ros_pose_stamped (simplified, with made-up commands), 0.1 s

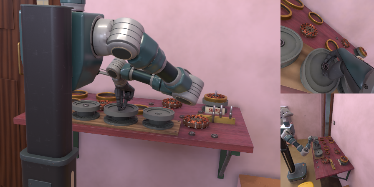R 482 -23 78, 0 0 -100, 100 -4 0, 26, tips 15 26 125, 24 67 125, 6 67 126, -10 42 56, -22 42 51. Base. Camera -814 -447 478, 94 24 -24, 26 -96 4
pose: {position: {x: 0.4818, y: -0.0234, z: 0.0779}, orientation: {x: -0.720, y: -0.694, z: 0.000, w: 0.000}}
gripper: {position: 0.0260}
thumb: {thumb_x: 0.0148, thumb_y: 0.0258, thumb_z: 0.1247}
index: {index_x: 0.0239, index_y: 0.0666, index_z: 0.1252}
middle: {middle_x: 0.0060, middle_y: 0.0670, middle_z: 0.1257}
ring: {ring_x: -0.0101, ring_y: 0.0424, ring_z: 0.0560}
little: {little_x: -0.0218, little_y: 0.0417, little_z: 0.0506}
base: {forward: 0.0000, left: 0.0000, turn_left: 0.000}

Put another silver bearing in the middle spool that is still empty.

pose: {position: {x: 0.4814, y: -0.0232, z: 0.0776}, orientation: {x: -0.719, y: -0.695, z: -0.001, w: 0.000}}
gripper: {position: 0.0350}
thumb: {thumb_x: 0.0148, thumb_y: 0.0198, thumb_z: 0.1247}
index: {index_x: 0.0239, index_y: 0.0726, index_z: 0.1252}
middle: {middle_x: 0.0060, middle_y: 0.0730, middle_z: 0.1257}
ring: {ring_x: -0.0106, ring_y: 0.0419, ring_z: 0.0566}
little: {little_x: -0.0218, little_y: 0.0407, little_z: 0.0516}
base: {forward: 0.0000, left: -0.0001, turn_left: 0.000}
